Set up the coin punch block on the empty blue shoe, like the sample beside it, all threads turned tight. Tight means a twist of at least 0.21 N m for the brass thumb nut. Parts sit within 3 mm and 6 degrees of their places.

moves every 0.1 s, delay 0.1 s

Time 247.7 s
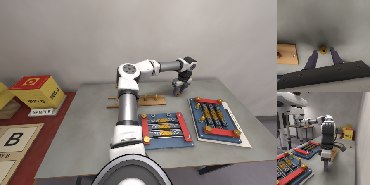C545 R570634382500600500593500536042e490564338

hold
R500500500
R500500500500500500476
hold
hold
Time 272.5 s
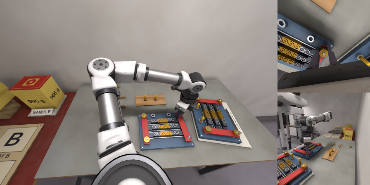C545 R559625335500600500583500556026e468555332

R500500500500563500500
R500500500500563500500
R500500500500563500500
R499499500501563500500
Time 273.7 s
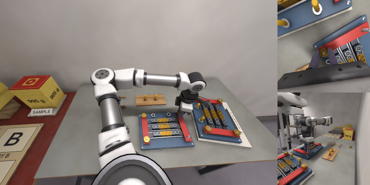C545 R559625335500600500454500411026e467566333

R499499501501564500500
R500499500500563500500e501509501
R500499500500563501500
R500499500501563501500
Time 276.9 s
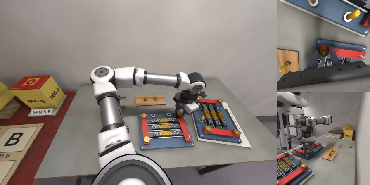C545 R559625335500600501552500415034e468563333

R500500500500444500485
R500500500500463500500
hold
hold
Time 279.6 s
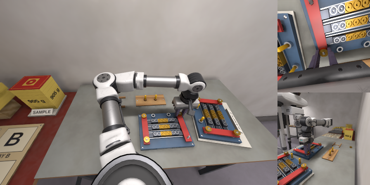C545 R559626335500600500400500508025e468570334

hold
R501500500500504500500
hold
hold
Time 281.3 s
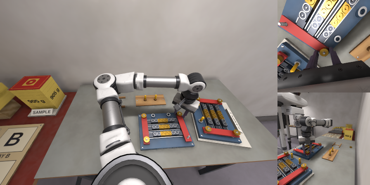C545 R560626335500600500419500559037e468571334

hold
hold
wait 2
R500490500
R498479502500499500493
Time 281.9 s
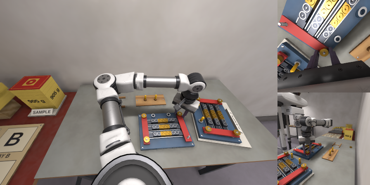C545 R560625335500600500419500559033e468571334

R490473511500496500500
R480476523500493501500
R471485536500489500500
R465494543500485500500
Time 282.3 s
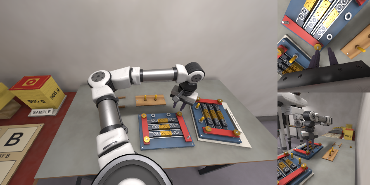C545 R554616341500600500415500553026e465567332

R462499547500483500500
R462500547500483500500
R464502545500484500500
R466505542500486500500e487506493
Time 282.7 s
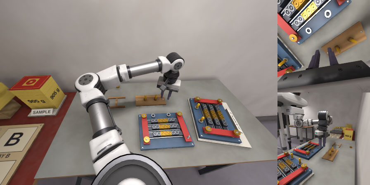C545 R537615362500600500404500529026e453567327

R476511531500490501500e492508496
R486516517500493501500e495511498
R495512507e499506500
R499505502501499500500
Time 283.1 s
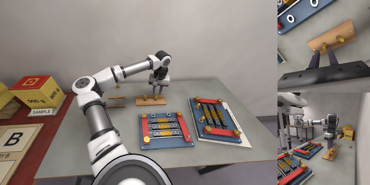C545 R530619370500600499402500519026e451569326

hold
hold
R500511500
R500522500
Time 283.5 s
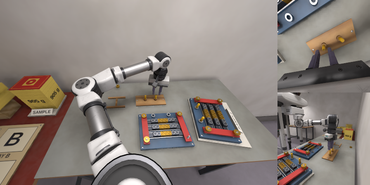C545 R530621371500600500402500519026e451571326

R500525499
R500518500
R500510500
hold
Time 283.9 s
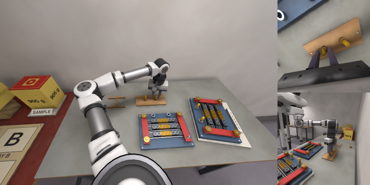C545 R530629371500600500402500519026e451575326

hold
R500499500500500500481
hold
R500500500
hold
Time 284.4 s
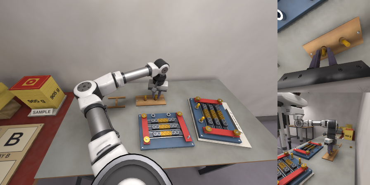C545 R530629371500600500402500519011e451574326

hold
hold
R500500500500500500496
R500500500500500500504
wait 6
R500492500
R500482499
R501472497500499500500
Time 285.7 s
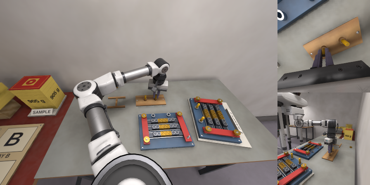C545 R530626370500600500402500519010e451573325

R503467493500497500500
R509465480500494500500
R515467466500491500500
R521478454500489500500
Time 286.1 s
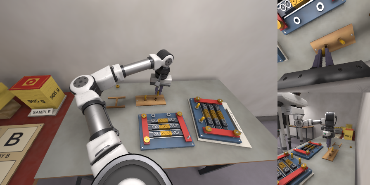C545 R534612363500600501401500511010e451565325

R523490448499489500500
R524499446499489500500
R522502449499490500500
R516509463499493500500
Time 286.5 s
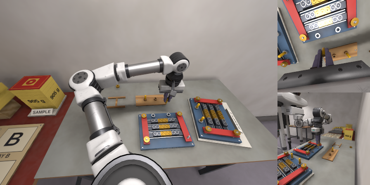C545 R542610345499600501400499497010e453562326

R509515480
R504513493
hold
hold
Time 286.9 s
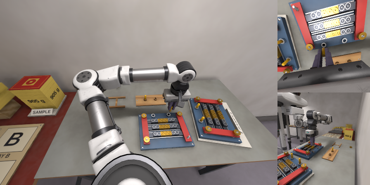C545 R545614337499600500400499493010e455563327

hold
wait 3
R499511500500499500500
R499521500
R499522500
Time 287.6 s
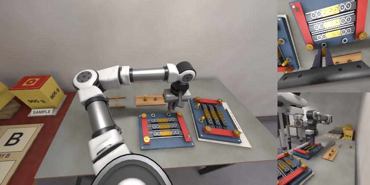C545 R545615337499600500400499493010e455563327

R500516500
R500511500
R500509500
R500508500e501508501
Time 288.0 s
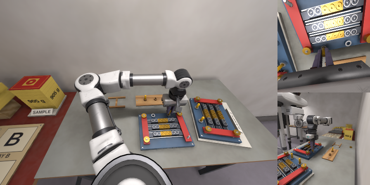C545 R545623337499600500400499492010e455567327

R500509500
hold
hold
hold
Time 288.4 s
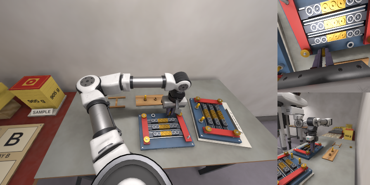C545 R545626337499600500400499492010e455569328

R500501500500500500511
hold
hold
hold
hold
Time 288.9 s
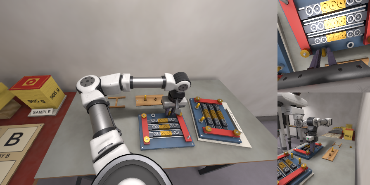C545 R545626337499600500400499492021e455569328

hold
R500489500
R498478502500500500505
R491469509500498500500
R481469519500496500500
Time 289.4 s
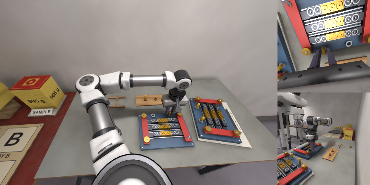C545 R545622337499600500400499492021e454567327

R469480531500494500500
R461492539500492500500
R457499544500490500500
R456501545500489500500
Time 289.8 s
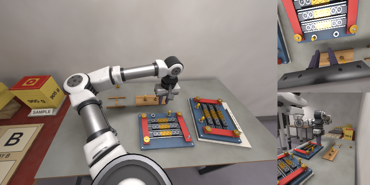C545 R532613350500600500401500483026e445564320

R458503543501490500500
R461507539501491500500
R473514528501494500500
R485519515500496500500
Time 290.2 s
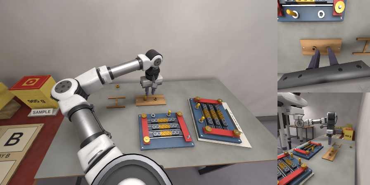C545 R515615367500600500405500469026e439567316

R495514506
hold
hold
hold
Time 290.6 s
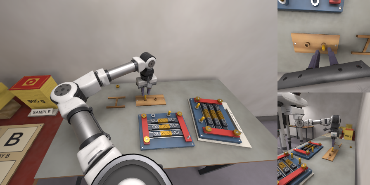C545 R513620370500600500405500467026e439569316

hold
hold
R501500500
hold
hold
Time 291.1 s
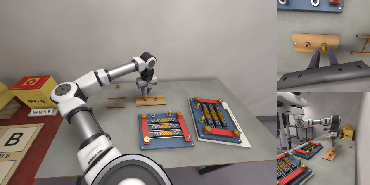C545 R513620370500600500405500468026e439568316

hold
R500511500
R500522500
R500524500
R500518500
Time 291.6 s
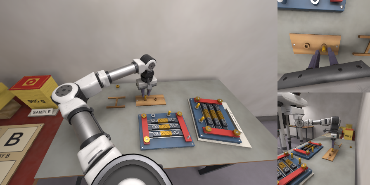C545 R513626369500600500405500468026e439572316

R500509500
R500504500
hold
R500500500500499500481
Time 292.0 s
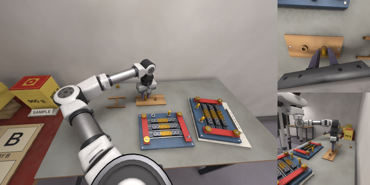C545 R513629370500600500405500468026e438573316

hold
R500500500500500500500
hold
hold
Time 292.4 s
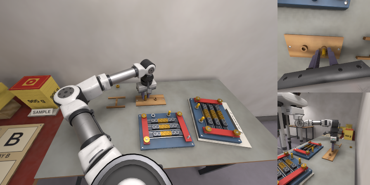C545 R513629370500600500406500467018e438573316

hold
hold
R500500500500500500496
R500500500500500500504
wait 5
R500491500
R500482499
R501472498500501500500
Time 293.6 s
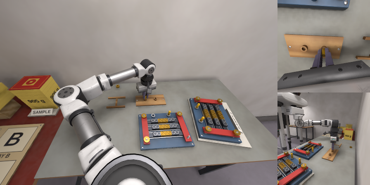C545 R513627370500600500406500467010e439571316

R502467494500503500500
R506463480500506500500
R510464465500509500500e496486494
R513475452500511501500
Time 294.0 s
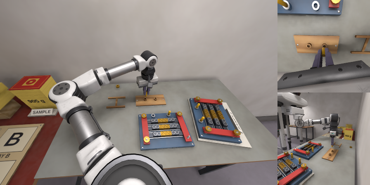C545 R515613364500600501404500473010e438564314

R515488446500512500500
R516499444499511500500
R516505448499509500500
R511513464499506500500
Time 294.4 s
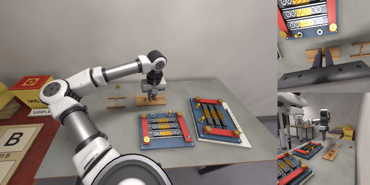C545 R520608346500600501401500486010e436563312

R506519481499504500500
R502515493
hold
hold
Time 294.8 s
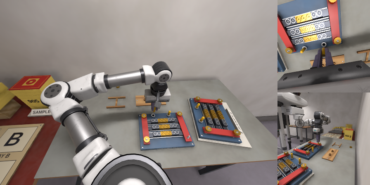C545 R523614336500600500400500493010e435565312

hold
hold
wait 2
R499511500
R499520499
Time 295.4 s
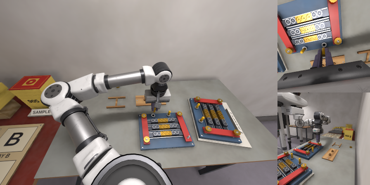C545 R523614336500600500400500493010e435566313

R499521499
R500515500
R500511500
R500509500
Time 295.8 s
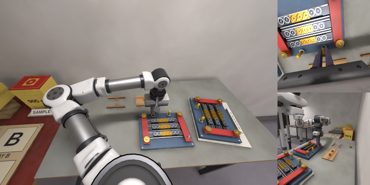C545 R523622336500600500400500493010e435569312

R500509500
R500509500
hold
hold
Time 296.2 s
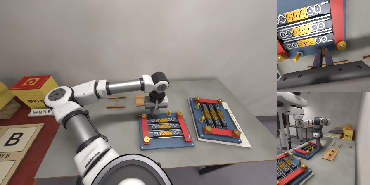C545 R523626335500600500400500493010e435571312

hold
R500500500500500500511
hold
hold
hold
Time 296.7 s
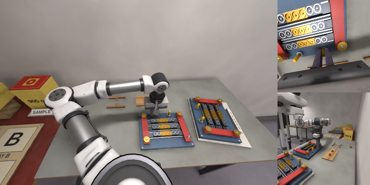C545 R523626335500600500400500493021e435571312

hold
hold
R500488500
R498475503500500500521
R488469513
